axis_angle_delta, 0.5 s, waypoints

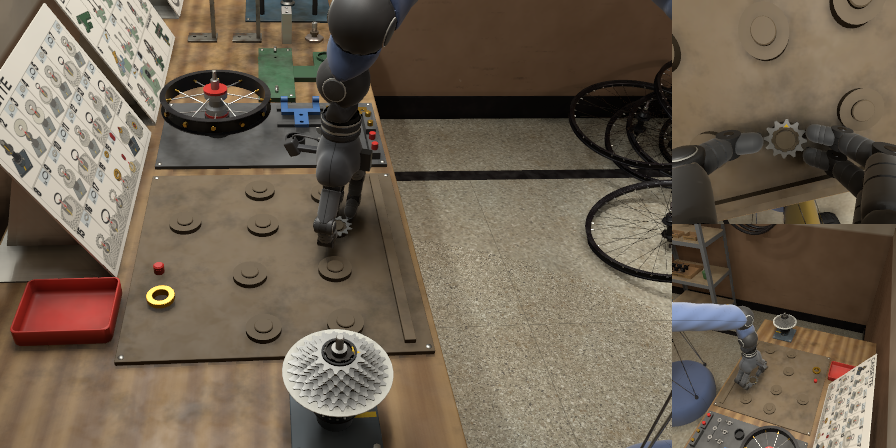R 472 -705 11, 0 0 -100, -87 -50 0, 47, tips 0 -36 158, 15 34 160, -15 34 160. Base. Camera 1137 -88 728, -58 -53 -62, -70 71 4

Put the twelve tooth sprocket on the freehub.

position: 0.0 0.0 -0.3; rotation: -0.63 -0.75 0.18 0.1; gripper: 3.9; thumb: 0.0 0.4 0.0; index: 0.0 -0.5 0.0; middle: 0.0 -0.5 0.0
base: 0.0 0.0 0.0
